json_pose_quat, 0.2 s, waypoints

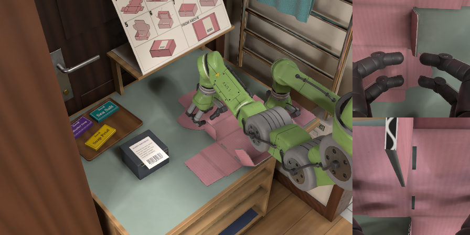R 526 -135 -4, 2 0 -100, 1 100 0, 126, tips 18 -101 127, 18 103 128, -18 102 128, -18 -102 129. L 669 69 57, 12 -1 -99, 4 100 0, 19, tips 18 18 130, 18 -17 130, -18 -18 131, -18 18 130. Base. Camera -138 783 1140, 57 -42 -71, -62 -78 -4
{"right": {"position": [0.526, -0.135, -0.004], "rotation": [0.008, 0.006, 1.000, 0.000], "gripper": 0.126, "thumb": [0.018, -0.101, 0.127], "index": [0.018, 0.103, 0.128], "middle": [-0.018, 0.102, 0.128], "ring": [-0.018, -0.102, 0.129]}, "left": {"position": [0.669, 0.069, 0.057], "rotation": [0.061, 0.021, 0.998, -0.003], "gripper": 0.019, "thumb": [0.018, 0.018, 0.130], "index": [0.018, -0.017, 0.130], "middle": [-0.018, -0.018, 0.131], "ring": [-0.018, 0.018, 0.130]}, "base": [0.000, 0.000, 0.000]}

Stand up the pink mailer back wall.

{"right": {"position": [0.522, -0.135, -0.015], "rotation": [0.000, 0.001, 1.000, 0.002], "thumb": [0.018, -0.099, 0.128], "index": [0.018, 0.097, 0.133], "middle": [-0.018, 0.100, 0.130], "ring": [-0.018, -0.094, 0.135]}, "left": {"position": [0.672, 0.069, 0.046], "rotation": [0.113, 0.025, 0.993, -0.002], "gripper": 0.017, "thumb": [0.018, 0.016, 0.130], "index": [0.018, -0.016, 0.130], "middle": [-0.018, -0.016, 0.130], "ring": [-0.018, 0.017, 0.130]}}
